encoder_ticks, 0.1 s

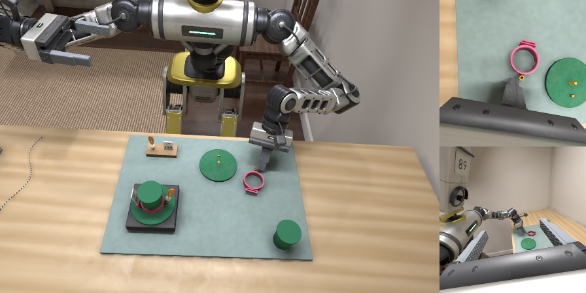R joints 24 69 11 115 -26 72 -49, 324 -215 1191, 3 100 -7, 100 -3 6, 110. L joints 38 53 -40 133 -127 97 45, 398 203 878, 39 -8 -92, -22 -97 -1, 0. Torso joints 355. Base. Camera 845 50 1567, -59 3 -81, -4 100 7
2317,2835,2171,3357,1750,2866,1487,110,2477,2649,1597,3561,602,3146,2565,0,355,0,0,2048

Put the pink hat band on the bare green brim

2317,2834,2171,3356,1750,2866,1487,110,2526,2628,1609,3557,640,3194,2571,40,355,0,0,2048
